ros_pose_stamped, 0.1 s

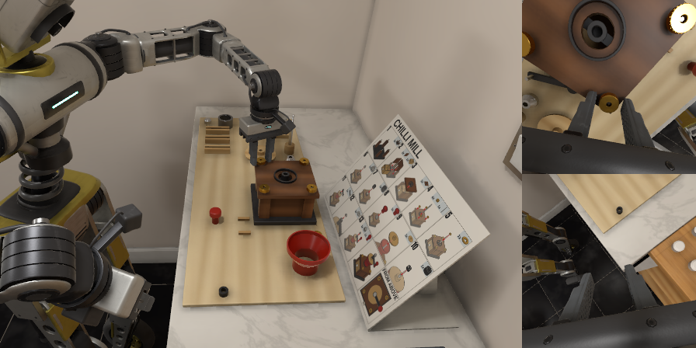R 397 -282 220, 5 50 -86, 100 -9 0, 42. L 443 267 124, 0 0 -100, -72 -70 0, 34. Camera 647 -587 706, -19 79 -58, 96 27 6
right_pose: {position: {x: 0.3973, y: -0.2818, z: 0.2199}, orientation: {x: -0.714, y: -0.650, z: -0.192, w: 0.175}}
right_gripper: {position: 0.0417}
left_pose: {position: {x: 0.4432, y: 0.2669, z: 0.1237}, orientation: {x: 0.921, y: -0.390, z: 0.000, w: 0.000}}
left_gripper: {position: 0.0337}

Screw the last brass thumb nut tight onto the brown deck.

right_pose: {position: {x: 0.3973, y: -0.2819, z: 0.2200}, orientation: {x: -0.714, y: -0.650, z: -0.193, w: 0.175}}
left_pose: {position: {x: 0.4432, y: 0.2669, z: 0.1236}, orientation: {x: 0.985, y: -0.173, z: 0.000, w: 0.000}}
